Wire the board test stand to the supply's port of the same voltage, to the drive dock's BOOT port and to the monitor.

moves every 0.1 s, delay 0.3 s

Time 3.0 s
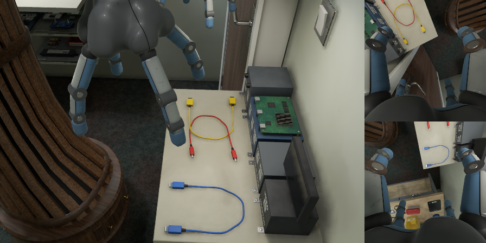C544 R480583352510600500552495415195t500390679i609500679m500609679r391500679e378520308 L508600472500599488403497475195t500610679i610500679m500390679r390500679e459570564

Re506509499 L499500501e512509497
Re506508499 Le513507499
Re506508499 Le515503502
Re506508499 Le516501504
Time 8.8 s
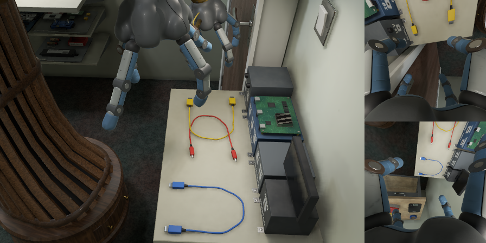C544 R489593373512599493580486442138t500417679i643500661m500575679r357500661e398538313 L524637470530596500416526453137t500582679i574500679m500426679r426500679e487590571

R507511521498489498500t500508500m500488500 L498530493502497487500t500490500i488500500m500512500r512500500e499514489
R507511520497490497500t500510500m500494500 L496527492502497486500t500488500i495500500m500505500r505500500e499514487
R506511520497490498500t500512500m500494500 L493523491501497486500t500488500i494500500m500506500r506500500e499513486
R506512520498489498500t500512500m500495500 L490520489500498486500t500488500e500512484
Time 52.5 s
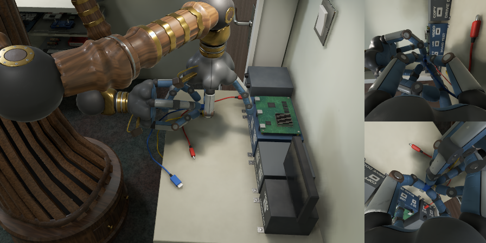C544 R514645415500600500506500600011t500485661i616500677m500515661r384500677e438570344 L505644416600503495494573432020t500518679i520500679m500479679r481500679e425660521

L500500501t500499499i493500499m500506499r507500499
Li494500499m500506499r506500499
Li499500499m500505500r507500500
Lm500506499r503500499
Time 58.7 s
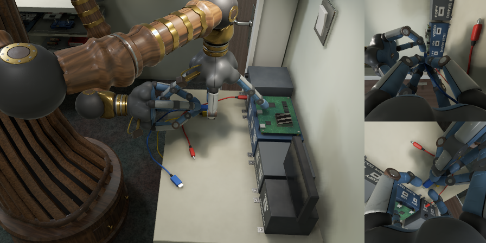C544 R517644415500600500506500600028t500476663i645500658m500524662r355500658e439570345 L504644415600502499498570429000t500511679i512500680m500491680r492500680e425660519

R492465501i499500501
R490471501
R493482501i500500499
R497492501
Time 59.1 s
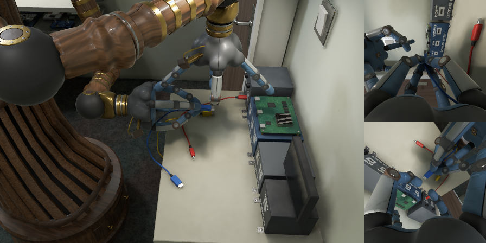C544 R517630415500600500506500600028t500476663i646500658m500524662r355500658e440563345 L504644415600502499498570429000t500511679i512500680m500491680r492500680e426661519

Ri501500499
Ri505500496
Ri505500496
Ri502500498
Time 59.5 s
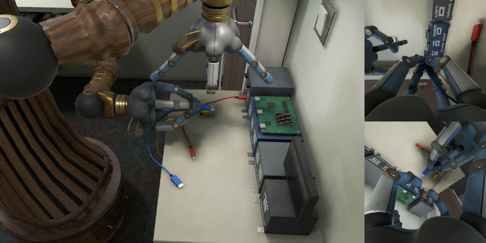C544 R515623415500600500506500600028t500476663i642500661m500524662r355500658e439559343 L504644415600502499498570429000t500511679i512500680m500491680r492500680e426661519

hold
hold
R499500500i502500498
R499501500
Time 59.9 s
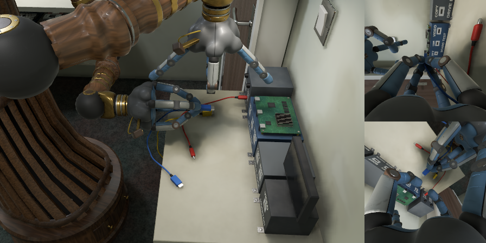C544 R515623415500600500506500600028t500476663i645500658m500524662r355500658e439559343 L504644415600502499498570429000t500511679i512500680m500491680r492500680e426661519

hold
hold
R499500501
hold
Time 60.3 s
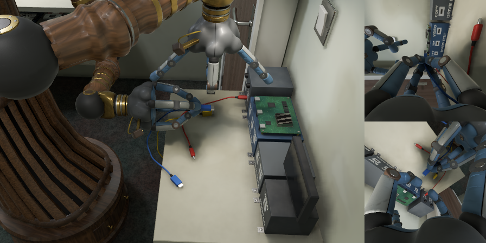C544 R515623415500600500506500600028t500476663i644500659m500524662r355500658e439559343 L504644415600502499498570429000t500511679i512500680m500491680r492500680e426661519

R497500496500502499500 L503502501499500501500
R494501487501505497500 L510504501498500504500
R490503475502509495500e478505475 L518506501497500507500
R485504464502514493500e468505466 L526509501496501509500
R483504459502516492500e462506463 L531511501495501511500
R483505458502516492500e459511465 L532512501495500512500
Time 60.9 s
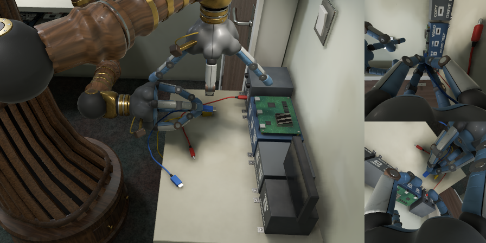C544 R514623412502600501509499600028t500476663i644500659m500524662r355500658e436560340 L507645416600505499496569428000t500511679i512500680m500491680r492500680e426660518

R484504459502516492500e458510468 L531513501495501510500
R483504460501516491500e459508472 L530515501496501507500
R485504465500514493500e466508479 L523514501498500505500
R490502475500510495500e477504487 L513507501
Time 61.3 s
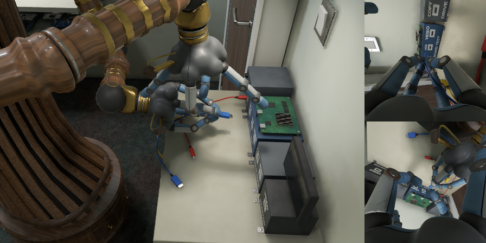C544 R507625395514599502532494595028t500476663i644500659m500524662r355500658e419563324 L520650415598520498485562423000t500511679i512500680m500491680r492500680e432657517

R494501487499506497500e487502493 L504503502
R497500496499502499500 L501501502
R499500501
L499501501
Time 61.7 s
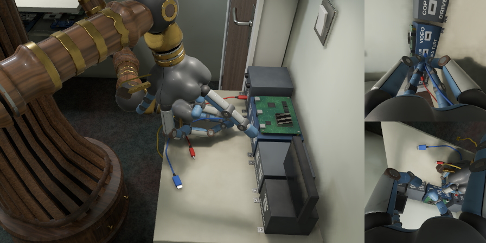C544 R502626379526597499550488586028t500476663i644500659m500524662r355500658e403566314 L530655415596527497481558421000t500511679i512500680m500491680r492500680e438655517

hold
hold
hold
L499500501
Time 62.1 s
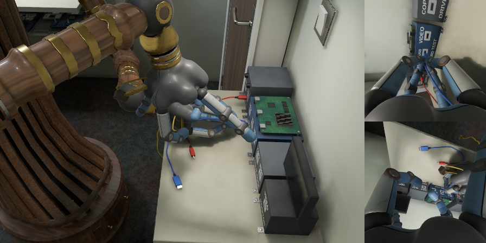C544 R501627378527596498551488585028t500476663i644500659m500524662r355500658e402566314 L531656415596527497481558421000t500511679i512500680m500491680r492500680e437655517

R500500502 L499500501
hold
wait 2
L502500501501501500500
L505500500503501500500
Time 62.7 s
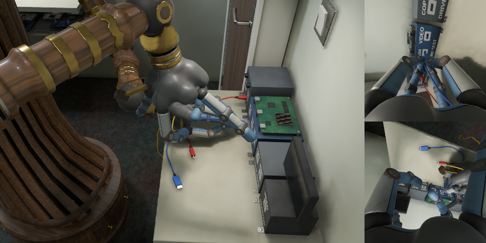C544 R501626378526596498551488585028t500476663i644500659m500524662r355500658e402566314 L530656415596527496481558421000t500511679i512500680m500491680r492500680e437655517

L506500501
L505500501
L504501501499499500500
L502502501
L501504501497499500500
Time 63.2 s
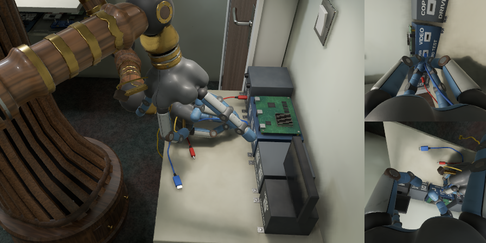C544 R501626378526596498551488585028t500476663i644500659m500524662r355500658e402566314 L532655414596527496480560423000t500511679i512500680m500491680r492500680e439654517

L502506501496499500500
L502507501497499500500
L503507502497499501500
L504508502
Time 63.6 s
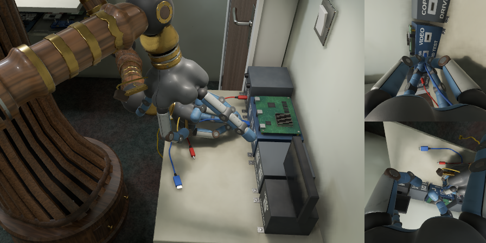C544 R501626378526596498551488585028t500476663i644500659m500524662r355500658e402566314 L533656414596527497481559421000t500511679i512500680m500491680r492500680e439654516

L505508501
L505507501
hold
hold
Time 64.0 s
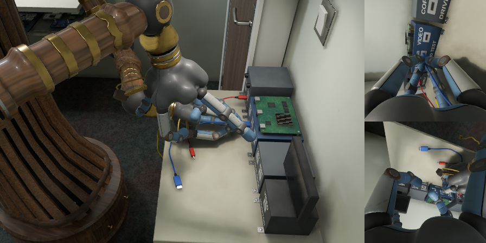C544 R501626378526596498551488585028t500476663i644500659m500524662r355500658e402566314 L534658414596527497482555419001t500511679i513500680m500491680r492500680e438654516

hold
L505503501
L507504501
L509504501
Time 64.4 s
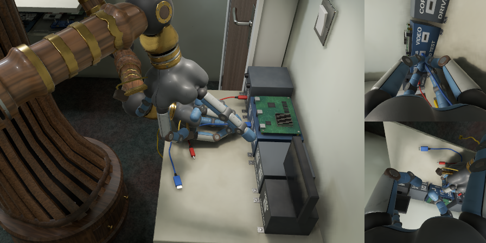C544 R501626378526596498551488585028t500476663i644500659m500524662r355500658e402566314 L534659414596527498483555419001t500512679i513500680m501490680r492500680e438654516

L511503501
Le511496501
hold
hold
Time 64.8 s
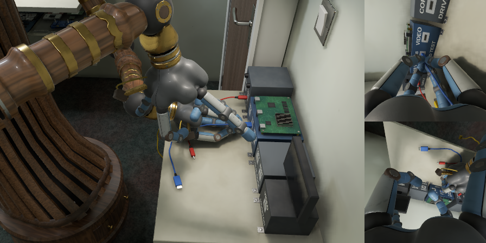C544 R501626378527596498551488585028t500476663i644500659m500524662r355500658e402566314 L535659414596527498483555419001t500512679i513500680m500490680r492500680e439654516

hold
L506503501
L502502501
L499501502
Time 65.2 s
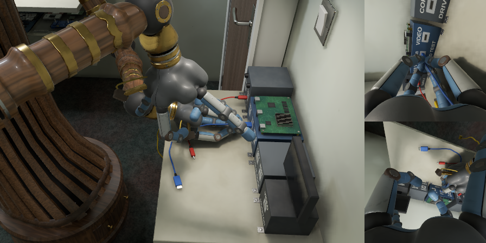C544 R501626378527596498551488585028t500476663i644500659m500524662r355500658e402567314 L535659414596527498483555419001t500512679i513500680m500490680r491500680e440654516

L497500502
L497500501
L497500501
hold
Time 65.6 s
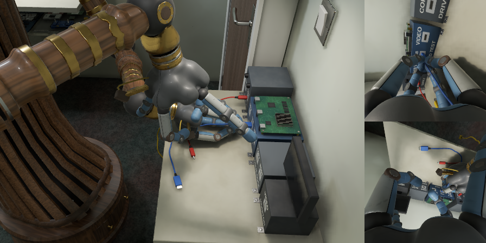C544 R501627378526596498551488585028t500476663i644500659m500524662r355500658e402567314 L535659414596527497482555419001t500511679i514500681m501490681r492500680e439655516

hold
L499500501500500500500
hold
hold
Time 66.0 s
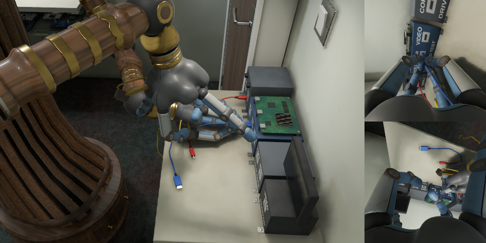C544 R501626378526596498551488585028t500476663i644500659m500524662r355500658e402566314 L535659415596527497482555419001t500511679i514500681m501490681r492500679e439655516

hold
L499500501500500500500
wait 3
R499499501
R499498501 L498501502t500491495i483500490m500516490r513500491
